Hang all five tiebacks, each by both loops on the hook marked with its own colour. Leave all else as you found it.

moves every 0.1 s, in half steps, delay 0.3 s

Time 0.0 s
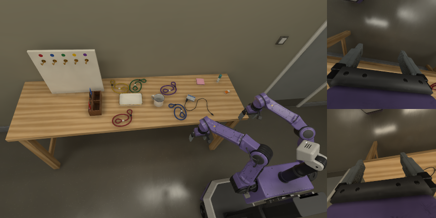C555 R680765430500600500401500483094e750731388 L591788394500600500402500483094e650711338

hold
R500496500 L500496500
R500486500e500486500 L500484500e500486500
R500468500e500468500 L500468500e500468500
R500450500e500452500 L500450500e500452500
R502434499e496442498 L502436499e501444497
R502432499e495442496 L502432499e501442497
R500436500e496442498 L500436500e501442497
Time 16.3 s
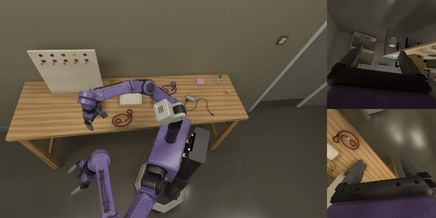C555 R426734389500600500468500405094e496700431 L412739308433568472539500408094e477728248

R501500502 B530497416
B530497413
B530497414
B530497416
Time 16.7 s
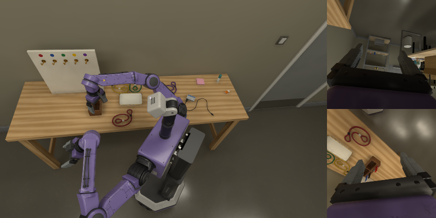C555 R425734418500600500450500414094e502700444 L394739341428568486519500402094e445728269

R503498501 B529497418
B527498422
B525498428
B523498434
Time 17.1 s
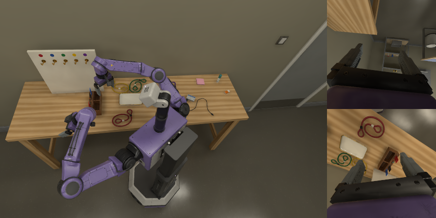C555 R433734455500600500428500431094e516699461 L382739389427568506491500400094e408728311

B520498440
R501500497 B517498450
L502498496 B514499460
B510499471
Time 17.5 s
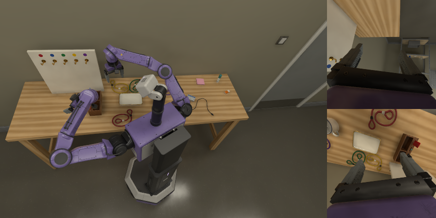C555 R443734477500600500417500445094e524700467 L381739421430568519474500403094e395728335

B506499481
R499498496 L498500494
R499498496
R498498497
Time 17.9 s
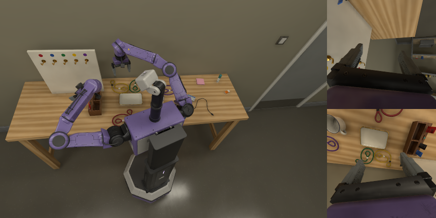C555 R451734491500600500411500455094e530700471 L384739442432568527463500407094e388728354

hold
hold
hold
hold
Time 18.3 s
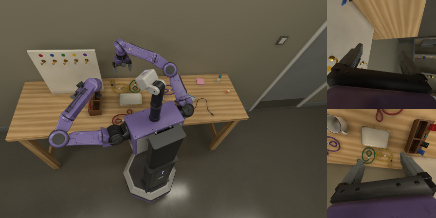C555 R452734491500600500410500456094e531700471 L384739444433568528462500408094e387728357

hold
R503500501500502500491 L503500501502498499491 B500500500
R516502502497508507500 L517508503506492494500
R535506506496518515483 L539516508513482484492e498490523
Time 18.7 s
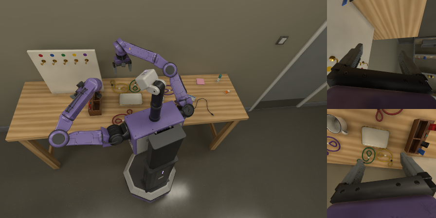C555 R452734492500600500410500456094e531700471 L384739444433568528461500408094e387728357

R566510509490534528500 L575534515524464472500e497478543
R597512512482550541491 L612546524535448458491
R623514515473562549500 L637562529542432448500
R637514515464570555491 L652570531543420442491
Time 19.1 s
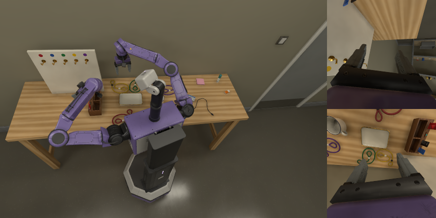C555 R455735492496600499408496461077e540699476 L387741445434570528466505406077e387727359

R641514514457570555500 L655576531543412442500
R641514514452570554492 L657578530541408442492
R641514514445566551500 L654582530536404442500e502524638
R641514514439564550491 L651586529532400443491e505546641
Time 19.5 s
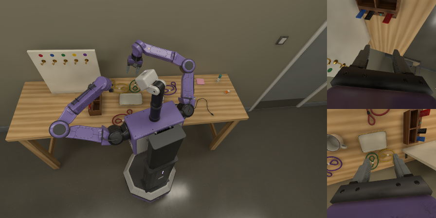C555 R470737494473596493405472489059e566703485 L404748448444579523500528404059e387722369

R644514515434558549500 L647590527526396445500e508572643
R645512516428554548500 L645592526522394447500
R645510516426548547500 L638598524516390448500
R646510518422542545500 L630604522511388452500
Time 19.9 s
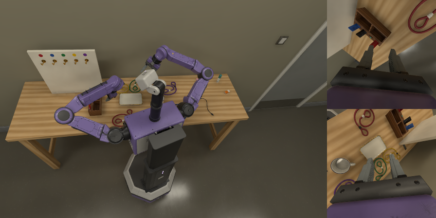C555 R495739496438577484424448539042e609727483 L431763454462591515562537430042e388725396

R646510518419536544500 L613612519505388453500
R647508520416530544500 L595614516501394458500
R646508518415524542500 L567600511497412466500
R639506518418518540500 L543578507496434476500
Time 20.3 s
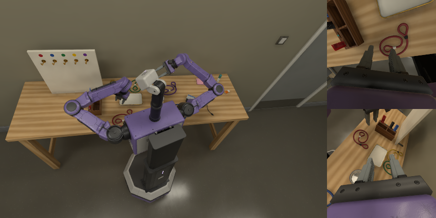C555 R515740499418554479450452572042e625745470 L450776457479598508594522474042e391737411

R615504515433510533500 L521548503497460485500
R586504510449506524500 L510524501
R550502507
R525502505484500506500
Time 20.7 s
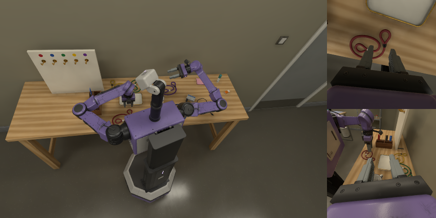C555 R540741502405518476473485595042e633765447 L464793459498600500596502528042e395760418

R508500502
hold
hold
L505514489500500500493
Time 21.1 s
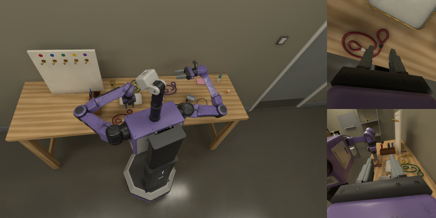C555 R549742503403506475475499597042e633767444 L464795459500600500594500533042e395761417

L510530479500500500485
L516558466
L517578460500498500500e501554480
L516590463e501560476
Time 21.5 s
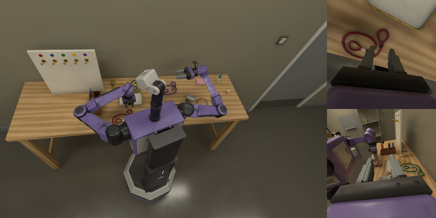C555 R549742503403506475475500597042e633767444 L464795459500600500594500533035e395761417

L513590472e503556476
L508572483e501540480
L503550491e503528486
L502528496
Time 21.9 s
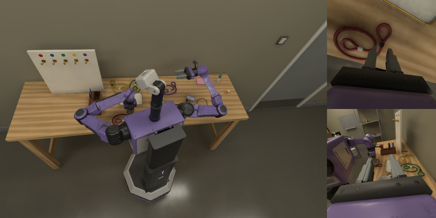C555 R549742503403506475475500597042e633767444 L467806453500600500594500534027e394768415

hold
L500504500
hold
hold
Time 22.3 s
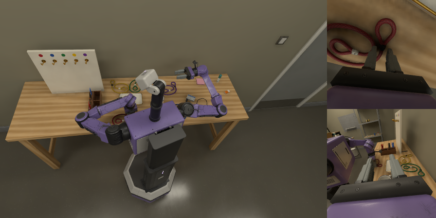C555 R549742503403506475475500597042e633767444 L468815451500600500594500534027e395774412

L500504500
L498508501
L498512501
L500500500
L500500500500500500500
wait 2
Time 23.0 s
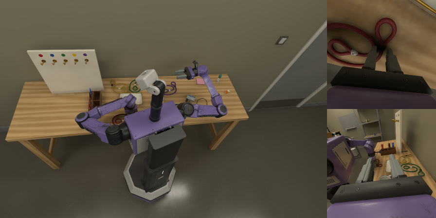C555 R549742503403506475475500597042e633767444 L468816451500600500594500534027e395774412

hold
hold
L498500501500500500473
hold
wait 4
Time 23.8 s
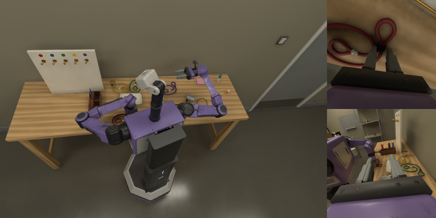C555 R549742503403506475475500597042e633767444 L468816451499600500594501534027e395774412

hold
hold
hold
hold
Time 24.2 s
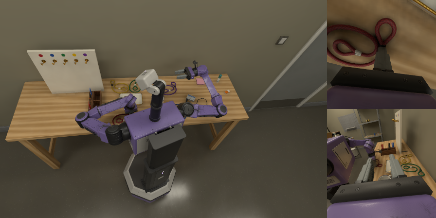C555 R549742503403506475475500597042e633767444 L468816451499600500594501534000e395774412

L499488498499492503540
L498472497500482507540
L492446491501458516540
L487428484500434526511
L481424479504410536500
L481432474509396542500e523408559
